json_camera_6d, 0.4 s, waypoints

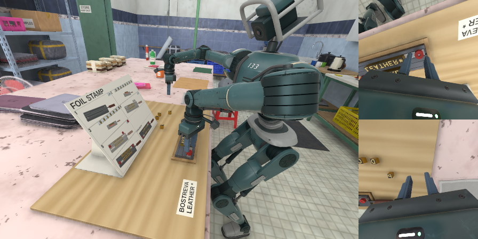R -71 -185 1078, -6 87 48, -7 -49 87, 32. L 44 110 658, -6 87 49, -65 33 -68, 31. Base. Camera 480, 6 -87 -48
{"right": {"position": [-0.071, -0.185, 1.078], "rotation": [-0.996, -0.019, -0.091, -0.070, -0.486, 0.871], "gripper": 0.032}, "left": {"position": [0.044, 0.110, 0.658], "rotation": [0.756, 0.357, -0.548, -0.651, 0.334, -0.682], "gripper": 0.031}, "base": [0.000, 0.000, 0.000]}

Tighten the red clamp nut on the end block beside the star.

{"right": {"position": [-0.071, -0.185, 1.078], "rotation": [-0.996, -0.019, -0.091, -0.070, -0.485, 0.871], "gripper": 0.032}, "left": {"position": [0.053, 0.013, 0.685], "rotation": [0.756, 0.357, -0.549, -0.652, 0.333, -0.681], "gripper": 0.050}, "base": [0.000, 0.000, 0.000]}
